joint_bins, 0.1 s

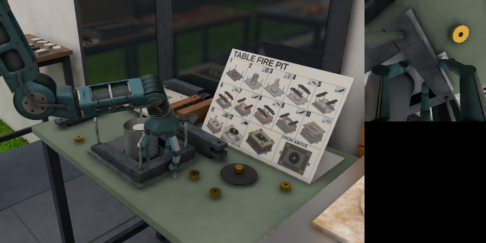R joints 33 8 85 32 -73 119, 428 -163 31, -4 -2 -100, -91 -41 4, 63, tips 0 -39 152, 34 20 153, -35 20 152. Torso joints 833. Base. Camera -228 -825 603, 67 60 -44, 66 -75 -2

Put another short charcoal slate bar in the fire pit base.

128 128 130 128 127 129 108 128 128 128 128 128 128 128 128 128 128 128 128 128
